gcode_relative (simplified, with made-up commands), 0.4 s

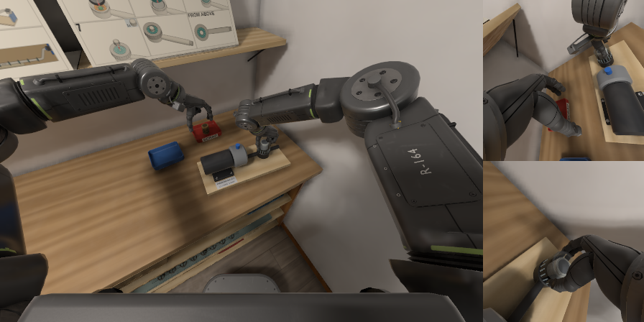R 600 -92 87, 0 0 -100, 54 -84 0, 45, tips 13 10 104, 21 67 106, 6 68 105, -8 35 48, -18 34 44. L 585 142 200, 0 0 -100, -77 64 0, 70, tips 13 2 105, 20 -81 105, 6 -80 105, -8 -34 56, -17 -33 50. Base. Head 0 50. Camera 132 3 544, 64 0 -77, 0 -100 0

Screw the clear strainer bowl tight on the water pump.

T1 G91 G1 X0.2 Y-0.5 Z-0.5 A0.0 B-0.1 C7.8 S48.1
T1 M100 (thumb) -1.3 -19.5 2.6
T1 M100 (index) 1.4 12.5 1.4
T1 M100 (middle) 0.8 13.8 2.4
T1 M100 (ring) 0.1 -1.1 0.8
T1 M100 (little) -0.4 -0.1 0.5
T2 G91 G1 X-0.1 Y-0.5 Z0.1 A0.0 B0.0 C0.0 S69.6
